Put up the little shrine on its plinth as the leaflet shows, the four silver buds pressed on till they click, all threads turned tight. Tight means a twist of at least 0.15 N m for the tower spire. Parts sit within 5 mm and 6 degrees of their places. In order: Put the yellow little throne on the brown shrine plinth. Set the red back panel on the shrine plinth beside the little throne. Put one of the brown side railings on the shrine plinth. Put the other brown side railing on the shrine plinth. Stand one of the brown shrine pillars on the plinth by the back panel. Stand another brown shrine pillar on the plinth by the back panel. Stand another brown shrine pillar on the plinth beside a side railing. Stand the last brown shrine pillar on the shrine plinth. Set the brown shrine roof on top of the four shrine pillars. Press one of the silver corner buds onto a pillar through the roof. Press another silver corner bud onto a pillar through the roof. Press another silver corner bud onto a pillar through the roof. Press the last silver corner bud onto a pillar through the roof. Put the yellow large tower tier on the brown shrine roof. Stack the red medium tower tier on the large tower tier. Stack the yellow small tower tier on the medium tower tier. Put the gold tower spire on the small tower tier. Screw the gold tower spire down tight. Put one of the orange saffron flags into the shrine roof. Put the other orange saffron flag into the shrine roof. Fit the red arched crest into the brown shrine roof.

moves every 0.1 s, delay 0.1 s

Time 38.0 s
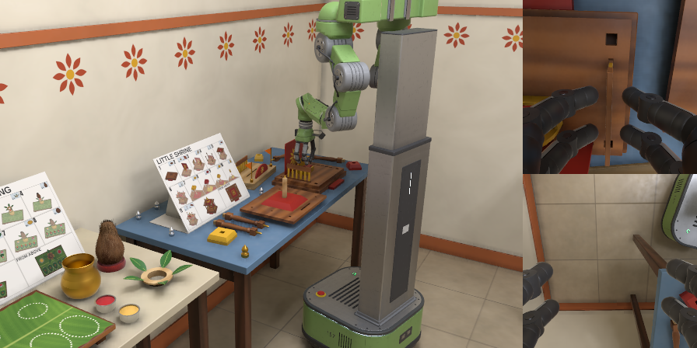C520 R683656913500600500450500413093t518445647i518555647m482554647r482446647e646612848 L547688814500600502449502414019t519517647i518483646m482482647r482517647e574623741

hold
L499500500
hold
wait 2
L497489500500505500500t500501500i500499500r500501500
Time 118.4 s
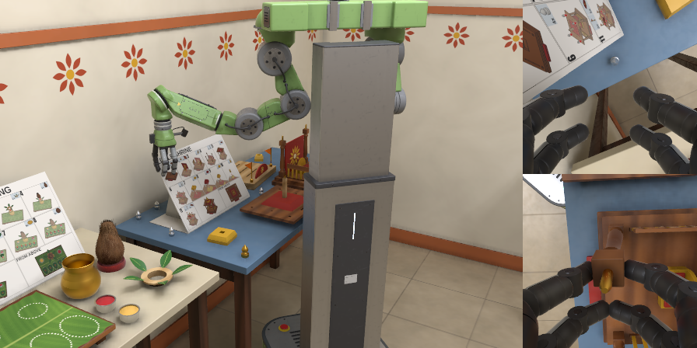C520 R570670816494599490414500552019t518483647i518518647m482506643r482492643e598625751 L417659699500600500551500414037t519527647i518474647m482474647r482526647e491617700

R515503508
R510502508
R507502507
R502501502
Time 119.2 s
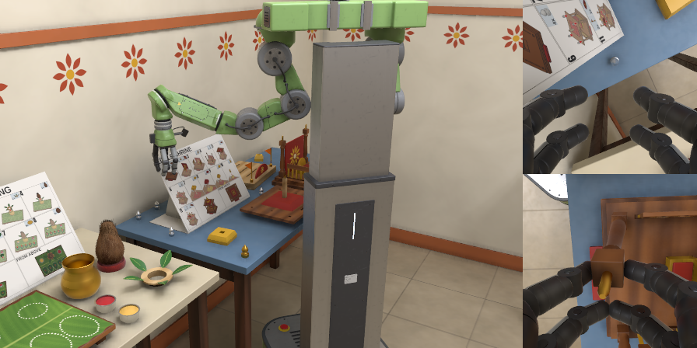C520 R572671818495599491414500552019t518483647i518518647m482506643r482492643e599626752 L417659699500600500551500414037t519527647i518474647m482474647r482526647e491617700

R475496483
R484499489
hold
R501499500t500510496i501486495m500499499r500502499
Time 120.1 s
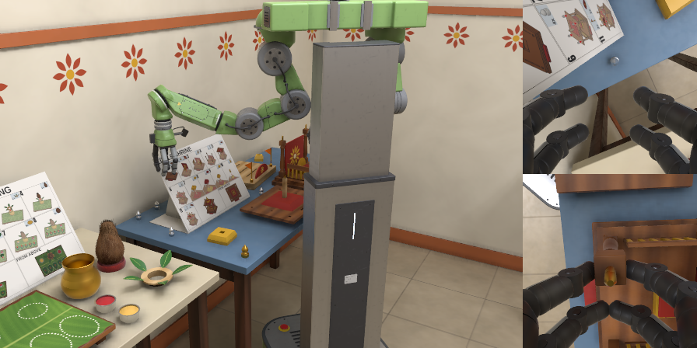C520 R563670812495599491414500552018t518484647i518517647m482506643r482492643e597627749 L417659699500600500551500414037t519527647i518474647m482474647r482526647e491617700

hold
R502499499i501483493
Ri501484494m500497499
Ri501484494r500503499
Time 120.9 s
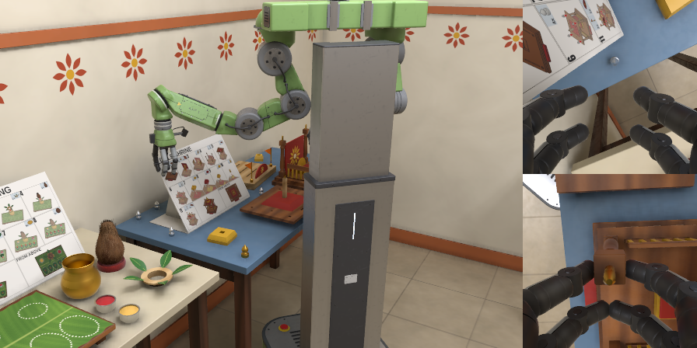C520 R563672812495599491414500552020t519483647i518519647m482506643r482492643e597627749 L417659699500600500551500414037t519527647i518474647m482474647r482526647e491617700

Rt500498500i500501500m500502500r500497500
Rt500497500i500502500m500503500r500497500
Rt500493499i500507499m500513502r500489502
Rm500516502r500487502
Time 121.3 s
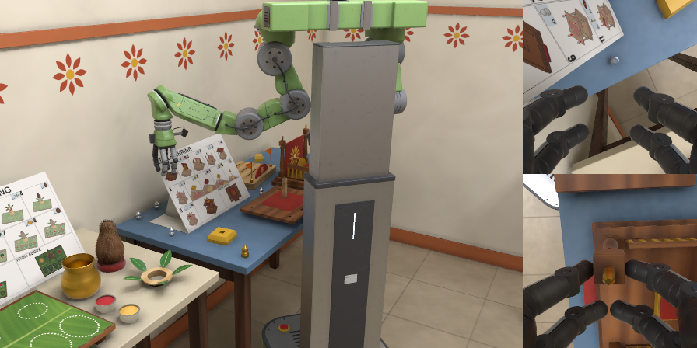C520 R563672812495599491414500552025t519480647i518520648m482508643r482489643e597628749 L417659699500600500551500414037t519527647i518474647m482474647r482526647e491617700

Rm500514502r500488502
Rm500509502r500492502
hold
hold
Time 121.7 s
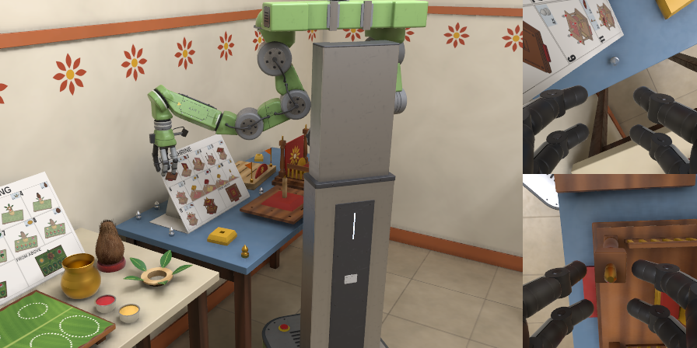C520 R563672812495599491414500552037t519474646i518526647m482523645r482476646e597628749 L417659699500600500551500414037t519527647i518474647m482474647r482526647e491617700

R501493499r500499500
R501480500m500501500r500499500
R501470500
R502464501
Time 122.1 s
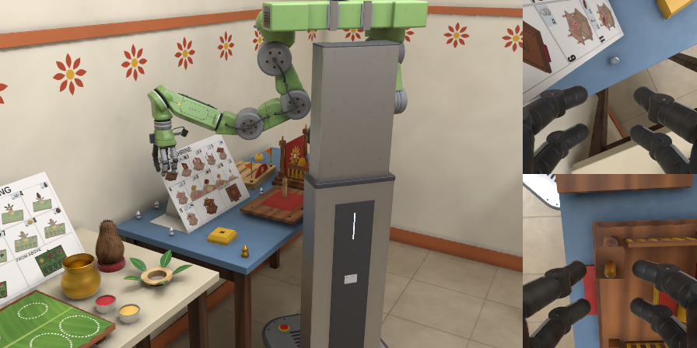C520 R563668812495599491414500552037t519474646i518527647m482525646r482474647e597626750 L417659699500600500551500414037t519527647i518474647m482474647r482526647e491617700

R502471501
R501485500
hold
hold
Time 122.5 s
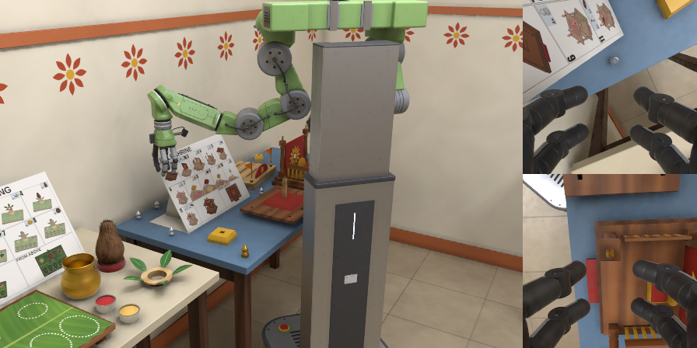C520 R563657812495599491414500552037t519474646i518527647m482526646r482474647e597618751 L417659699500600500551500414037t519527647i518474647m482474647r482526647e491617700

hold
R499496497502494499500i500499500m500499500r500501500
R496493492504486498500t500505499i500492498m500493498r500507498e500491491 Le500501500
R487493481506478498500t500502500i500498500m500498500r500502500
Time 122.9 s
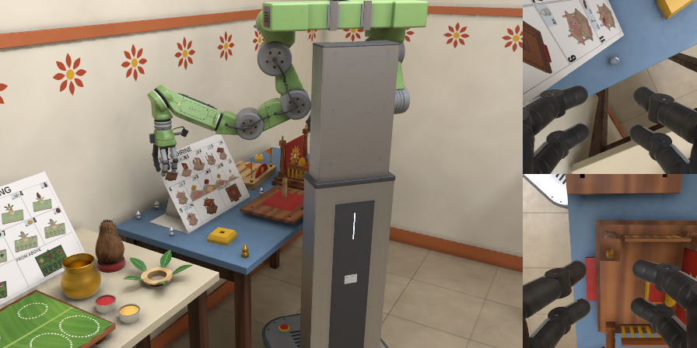C520 R563656812496600493411500546037t519474646i518526647m482526646r482475647e597617750 L417659699500600500551500414037t519527647i518474647m482474647r482526647e491617700

R477496470507473498500t500503499i500495499m500496499r500505499
R470502459508471498500t500508498i500488497m500488497r500512497
R467506453508471499500t500501500i500498500m500498500r500502500
R466511450508471500500t500505499i500492498m500492498r500507498
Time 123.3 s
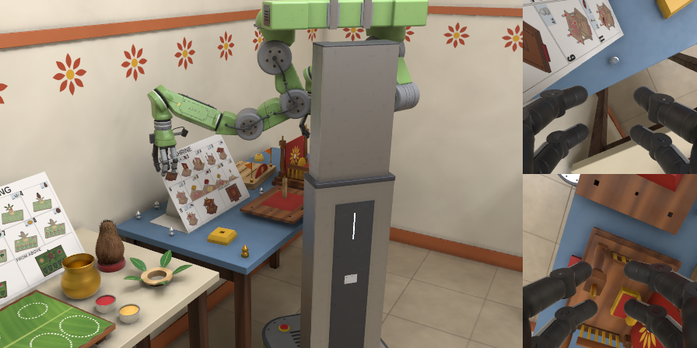C520 R552656798501600504400500507020t519481645i518517645m482517644r482484645e598617741 L417659699500600500551500414037t519527647i518474647m482474647r482526647e491617700

R467516449508471501500t500496502i500507502m500507502r500493502
R469520449507471503500m500506502
R471523451507470504500r500493502
R473526455507470505500
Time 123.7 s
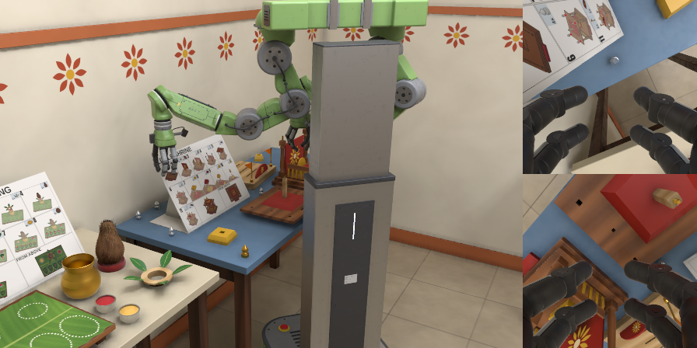C520 R538663776495599515407501463027t519478647i518521646m482521646r482479646e603625731 L417659699500600500551500414037t519527647i518474647m482474647r482526647e491617700

R476528461506470505500
R480528469505470506500
R484525478505471507500
R490519488504477506500
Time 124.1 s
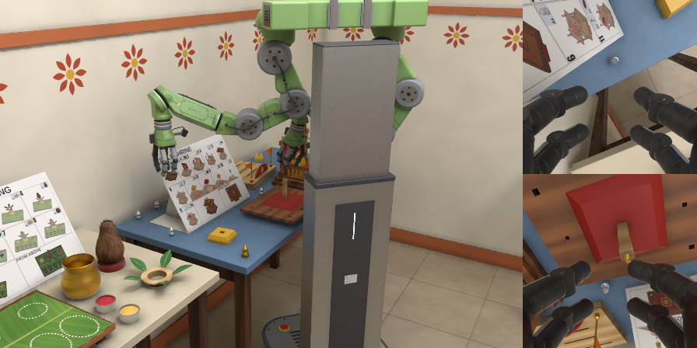C520 R527675760480596520433501426029t519477647i518523646m482523647r482477646e611631727 L417659699500600500551500414037t519527647i518474647m482474647r482526647e491617700

R496513495502483505500
R499506499500491504500
R501502500500497502500
hold
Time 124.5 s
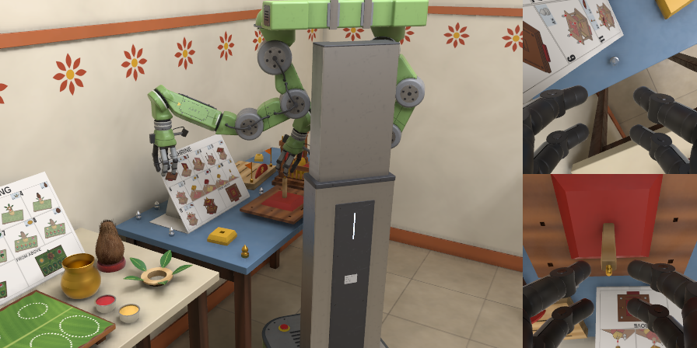C520 R525679758470594517450500414029t519477647i518523646m482523647r482477646e616633726 L417659699500600500551500414037t519527647i518474647m482474647r482526647e491617700

hold
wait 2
R501500501
hold
hold
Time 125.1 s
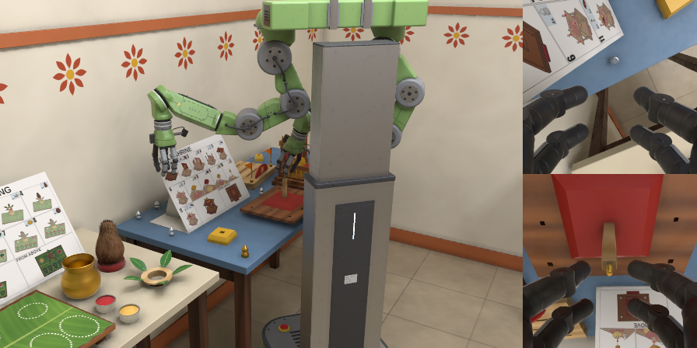C520 R525679758470594517450500414029t519477647i518523646m482523647r482477646e616633726 L417659699500600500551500414037t519527647i518474647m482474647r482526647e491617700

R501500500
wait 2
R496514503
R491527506
R491527506500499500500
R494520504
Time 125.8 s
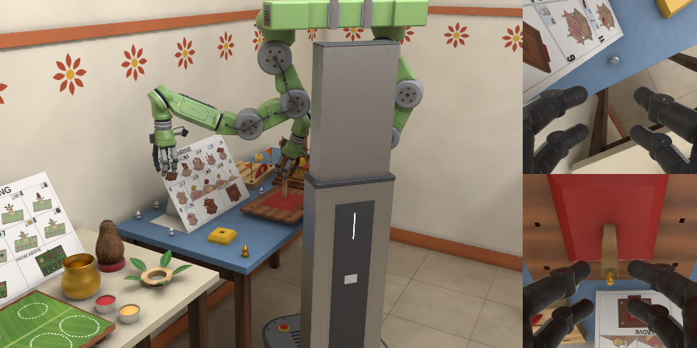C520 R523685760471594517450500414029t519477647i518523646m482523647r482477646e614635726 L417659699500600500551500414037t519527647i518474647m482474647r482526647e491617700

R498511502
hold
hold
R501499499
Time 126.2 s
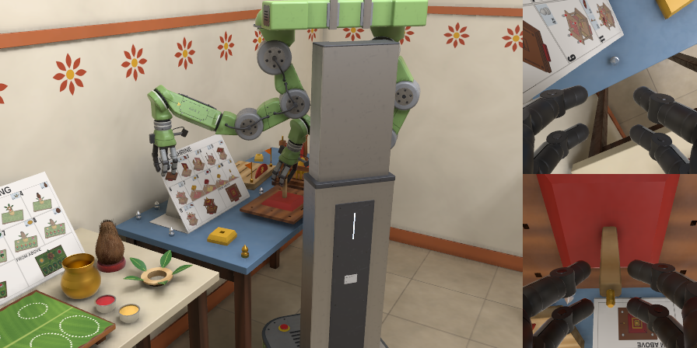C520 R521691761471594517450500413029t519477647i518523646m482523647r482477646e613636727 L417659699500600500551500414037t519527647i518474647m482474647r482526647e491617700

Rt500503500i500498500m500497500r500503500
Rt500509500i500492500m500492500r500508500
Rt500512500i500489500m500488500r500512500
Rt500504499i500495499m500495499r500505499
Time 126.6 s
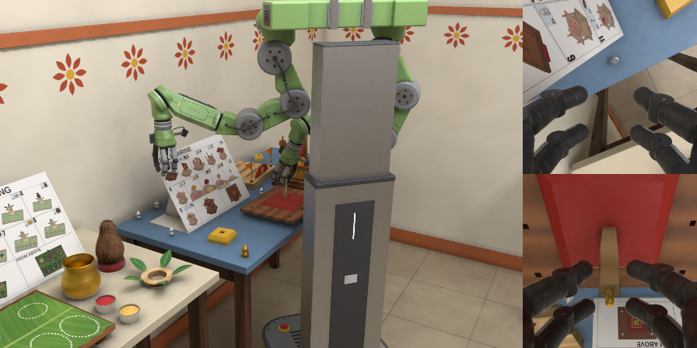C520 R521691760470594517450500413024t519481647i518521646m482520647r482480647e613636727 L417659699500600500551500414037t519527647i518474647m482474647r482526647e491617700

Rt500511495i500483493m500483493r500517493
Rt500520489i500472484m500472484r500527484
Rt500526486i500465479m500467480r500532480
R501496500m500474483r500526483
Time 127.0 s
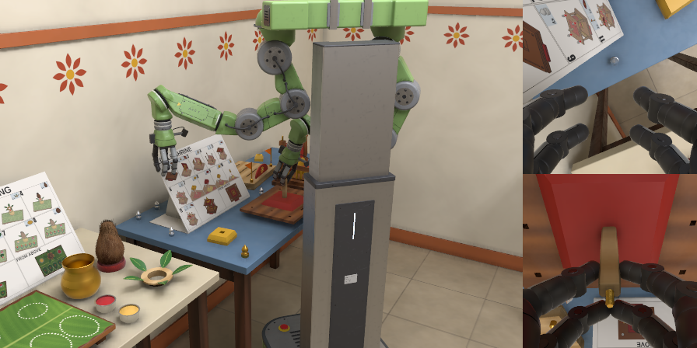C520 R521691761470594517450500413011t519487646i518513645m482505643r482494642e613636727 L417659699500600500551500414037t519527647i518474647m482474647r482526647e491617700

R501492500t500526486i500465479m500473483r500527483
R500485500
R500478501
R501470502t499525486
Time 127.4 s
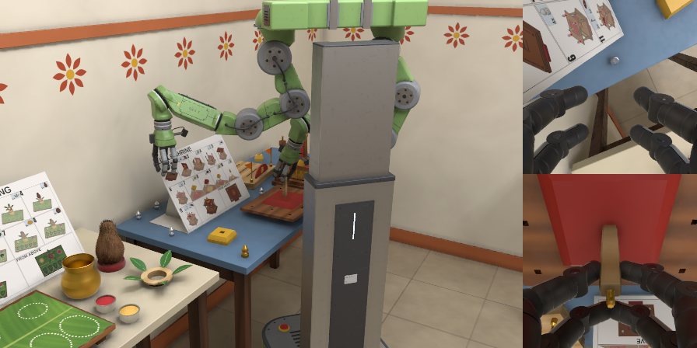C520 R521689761470594517450500413009t519488645i518514645m482505642r482495642e613636727 L417659699500600500551500414037t519527647i518474647m482474647r482526647e491617700

R501464503
R501458504
R500452507
R500448511
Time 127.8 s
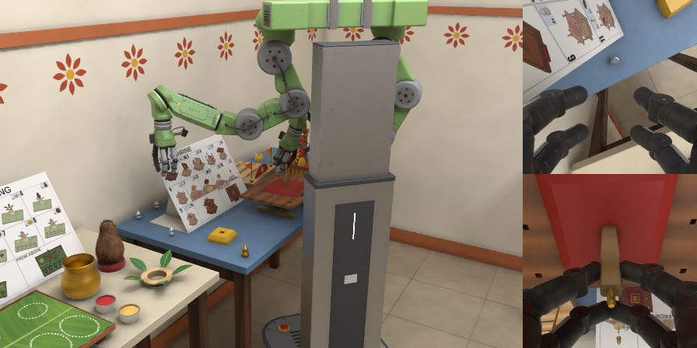C520 R521675762470594517451500413009t518488645i518514645m482505642r482495642e611633727 L417659699500600500551500414037t519527647i518474647m482474647r482526647e491617700

R500446514
R501447517
R501447520
R502449524500501499500
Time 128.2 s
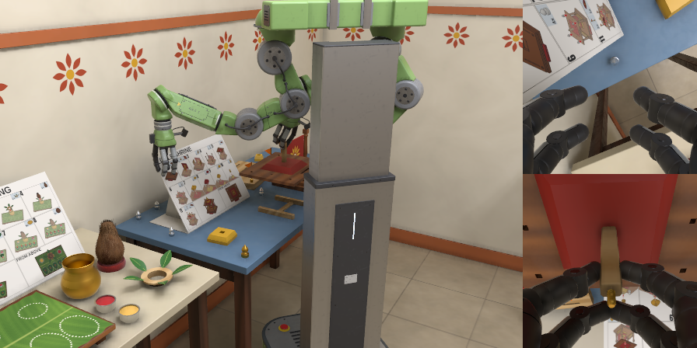C520 R520653768470594517451500413009t518488645i518514645m482505642r482495642e603628730 L417659699500600500551500414037t519527647i518474647m482474647r482526647e491617700

R503452528
R504455532
R506458536
R509463539
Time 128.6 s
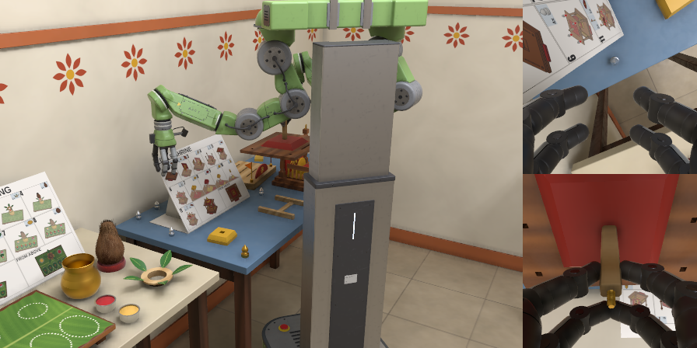C520 R521633780470594517450500413009t518488645i518514645m482505642r482495642e594617737 L417659699500600500551500414037t519527647i518474647m482474647r482526647e491617700

R512467541
R515473543e489482524
R518478544e491487526
R520484545e495489527
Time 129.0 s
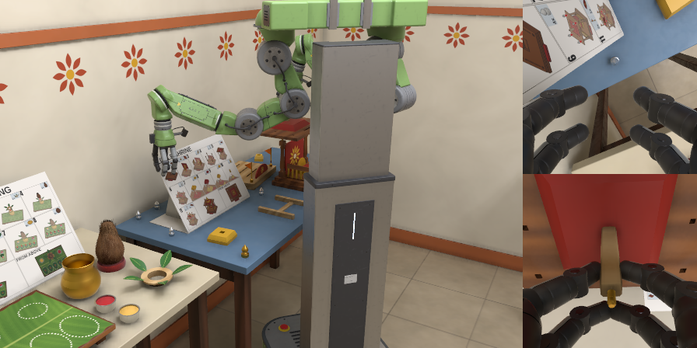C520 R525619799471594517450500413009t518488645i518514645m482505642r482495642e588607746 L417659699500600500551500414037t519527647i518474647m482474647r482526647e491617700

R523490546500501500500e499490526
R526498545e503493524
R528503543e506495520 Le500501500
R529510540e508501519
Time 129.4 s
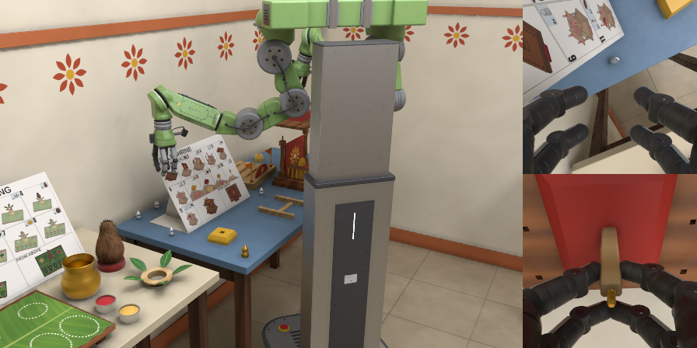C520 R534616820470594516450499414009t518488645i518514645m482505642r482495642e587603758 L417659699500600500551500414037t519527647i518474647m482474647r482526647e491617700

R529515536t500524487i499464478e508505517
R527519531e508508513
R524522526
R520522520
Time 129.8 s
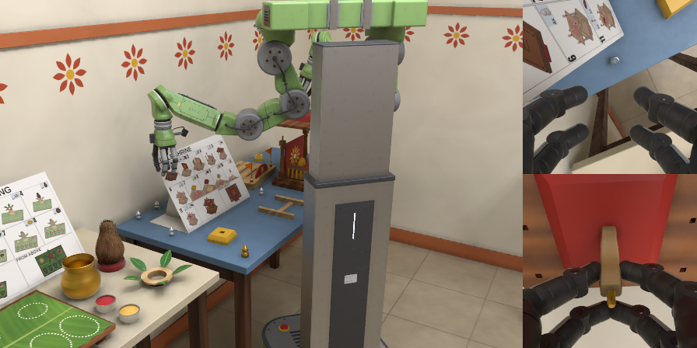C520 R545623836470594516450499414009t518488645i518513645m482505642r482495642e590604766 L417659699500600500551500414037t519527647i518474647m482474647r482526647e491618700

R516520515
R512517509
R509514504
R505509501
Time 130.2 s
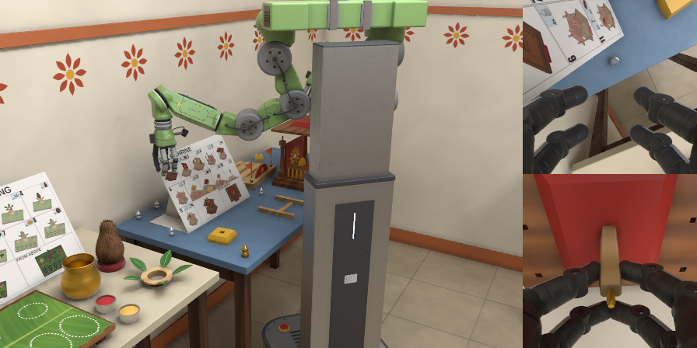C520 R552633844471594516450499414009t518488646i518513645m482505642r482495642e593609769 L417659699500600500551500414037t519527647i518474647m482474647r482526647e491618700

R502505499
R501501499
hold
hold
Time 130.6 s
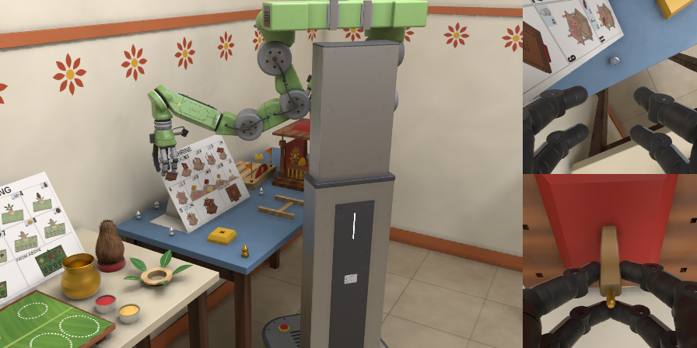C520 R553636845471594517449499414009t518488646i518513645m482505642r482495642e594611768 L417659699500600500551500414037t519527647i518474647m482474647r482526647e491618700

hold
hold
Ri499464478
R501496497i499464478
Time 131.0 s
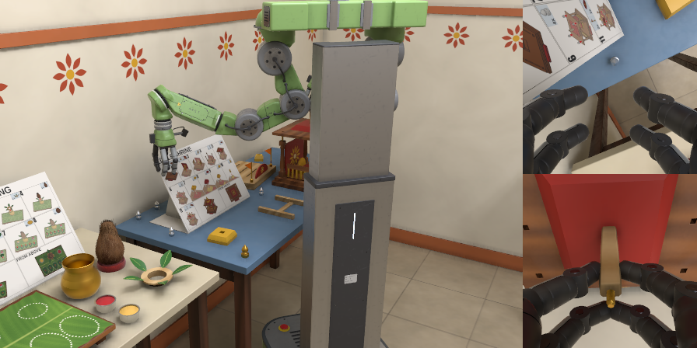C520 R553636845471594517449500414009t518488646i518513645m482505642r482495642e594611768 L417659699500600500551500414037t519527647i518474647m482474647r482526647e491618700

Ri499464478
Ri499464478
Ri499464478
Ri499464478
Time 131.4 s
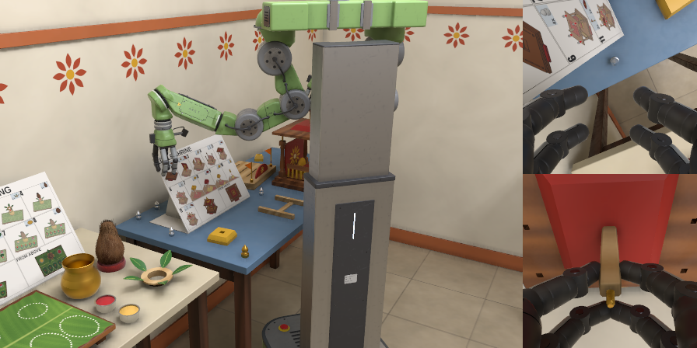C520 R553636845471594517449500414009t518488646i518513645m482505642r482495642e594611768 L417659699500600500551500414037t519527647i518474647m482474647r482526647e491618700

Ri498464478
R502501499500501500500i498464478
R502504500500502499500i498464478
R502504499i498464478
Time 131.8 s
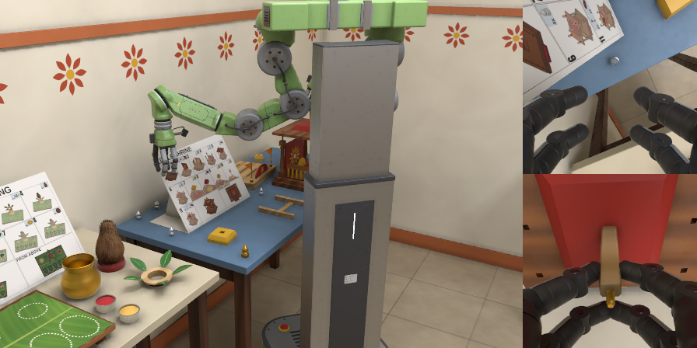C520 R553637845471594517449500414009t518488646i518513645m482505642r482495642e594611768 L417659699500600500551500414037t519527647i518474647m482474647r482526647e491618700

R501502499i498464478m500474483
R501503499i498464478
R501503498i498464478
R502501498i498464478
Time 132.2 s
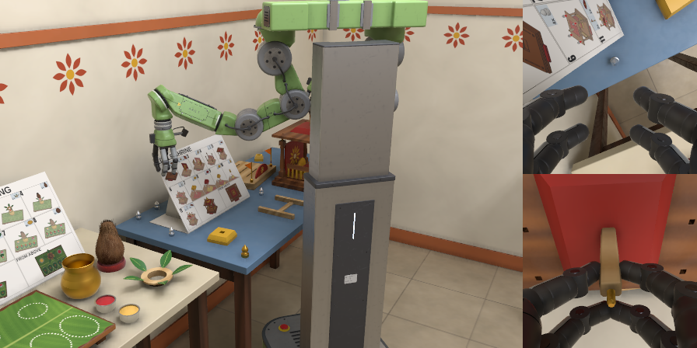C520 R553639845471594517448500415009t518488646i518513645m482505642r482495642e594613768 L417659699500600500551500414037t519527647i518474647m482474647r482526647e491618700

Ri498464478
Rt501524487i498464478r500526484
Ri498464478
Ri498464478
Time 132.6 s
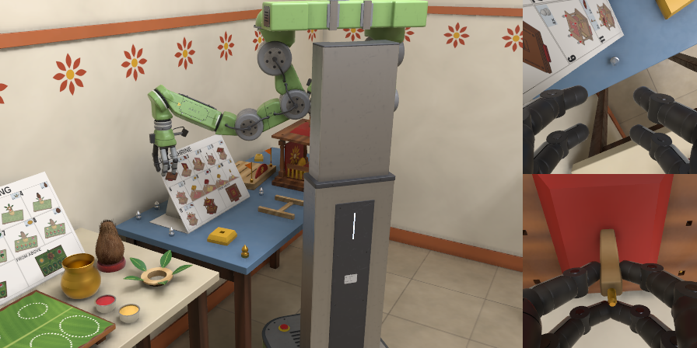C520 R553640845472594517448500415009t518488646i518513645m482505642r482495642e594613767 L417659699500600500551500414037t519527647i518474647m482474647r482526647e491618700

R501497499t500524487i498464478
R501496499i498464478
R501494499499500501500i498464478
R501493499i498465478
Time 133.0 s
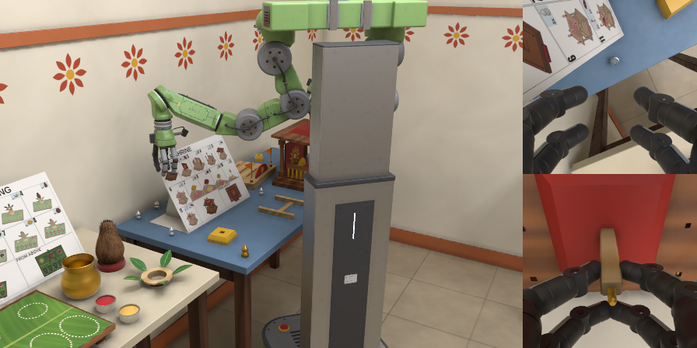C520 R553640845472594517448500415009t519488646i518513646m482505642r482495642e594613767 L417659699500600500551500414037t519527647i518474647m482474647r482526647e491618700

R502492499i498465478
R502492499498501500500i498465478m500475484
R501493499i498465478
R501493499499500501500i498465478
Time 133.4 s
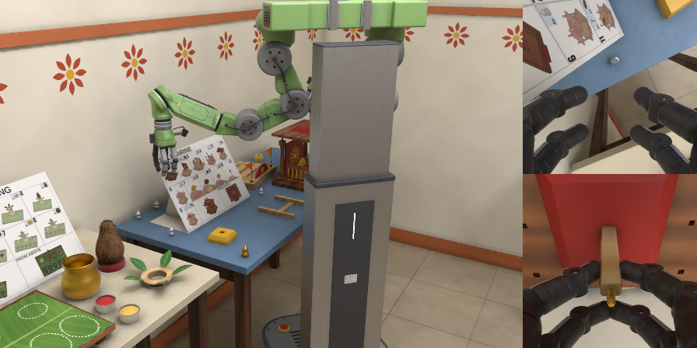C520 R553638845471594516447498415009t519488646i518513646m482505642r482495642e594612768 L417659699500600500551500414037t519527647i518474647m482474647r482526647e491618700

R501494499499500501500i498465478
R501494499i498465478
R501495499499500500500i498465478
Ri498465478
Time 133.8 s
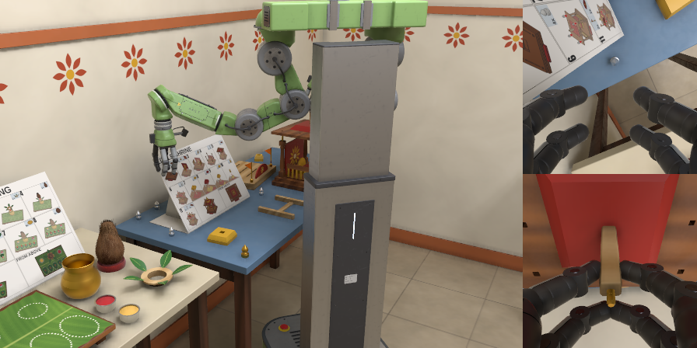C520 R553637845470594515447496415009t519488646i518513646m482505642r482495642e594611769 L417659699500600500551500414037t519527647i518474647m482474647r482526647e491618700

Rt499523488i498465478
Ri498465478
R501498498i499465478
R501500497501497499500i499465478
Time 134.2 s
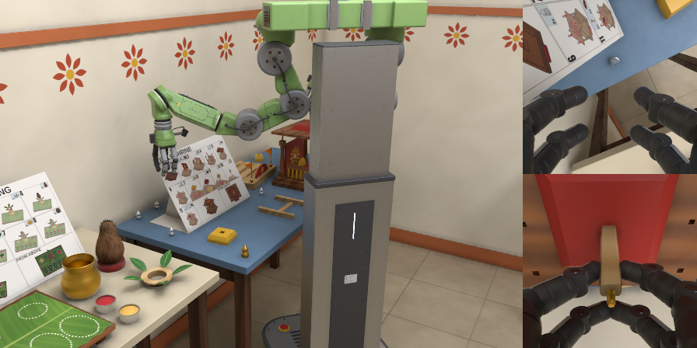C520 R553636845470594514447496415010t519488646i518513646m482505642r482495642e594610770 L417659699500600500551500414037t519527647i518474647m482474647r482526647e491618700

R501503497502495498500i499465478r500525484
R501503498502497499500i498465478
R501503498i498465478
R502503498i498466478
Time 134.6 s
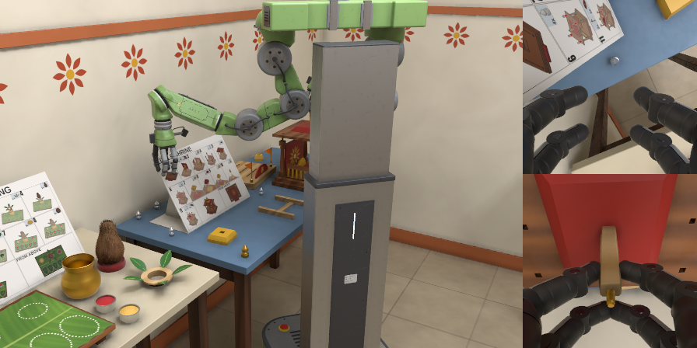C520 R553638845470594515451498413010t518488646i518513646m482505642r482495642e594611769 L417659699500600500551500414037t519527647i518474647m482474647r482526647e491618700

R502503499i498466479
R501501499i498466479r500525485
Ri498466479
Ri498466479
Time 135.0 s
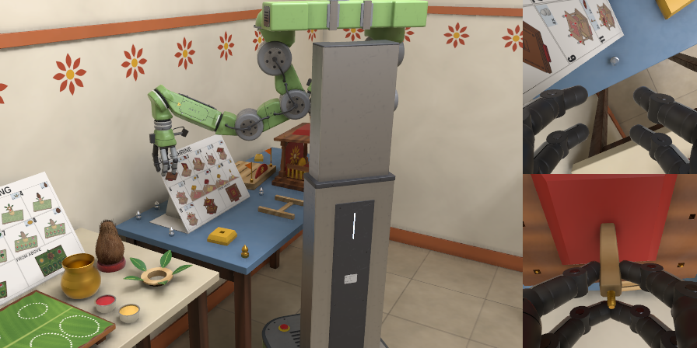C520 R553640845470594515451499413010t518488646i518513646m482505642r482495642e594613768 L417659699500600500551500414037t519527647i518474647m482474647r482526647e491618700

Ri498466479
Ri498466479
Ri498466479m500476485
Ri498466479
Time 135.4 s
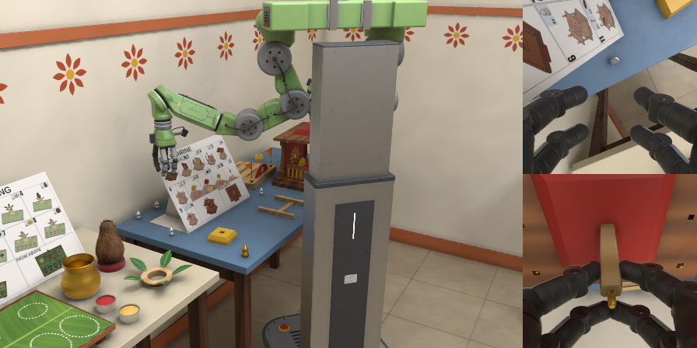C520 R553640845470594515451499413010t518488646i518513646m482505642r482495642e594613768 L417659699500600500551500414037t519527647i518474647m482474647r482526647e491618700

Ri498466479
R502497499t500523488i498466479
R502496499i498466479
R502494499i498466479r500524485
R501493499499500500500i498466479
R501492499i498466479
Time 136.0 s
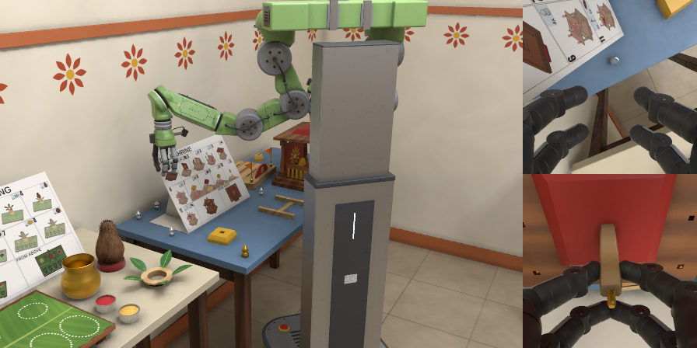C520 R553640845470594515451498413010t519488646i518513646m482505642r482495642e594612768 L417659699500600500551500414037t519527647i518474647m482474647r482526647e491618700

R502493499i498466479
R502493498499501500500i498466479
R502493498i498466479
R501493499i498466479
